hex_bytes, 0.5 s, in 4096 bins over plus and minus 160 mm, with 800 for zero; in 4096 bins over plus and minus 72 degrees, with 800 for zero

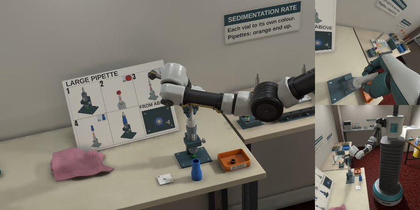R 32 900 1503, 0 100 0, 58 0 82, 13, tips 14 31 124, 24 59 125, 7 59 126, -10 43 56, -22 42 51. Base. Camera 1910, -5 50 87, 100 10 0

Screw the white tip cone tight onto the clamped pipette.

7FE80380C8017FC582B447DE6F58418188D881D8099078398037E38208077EA819800800800
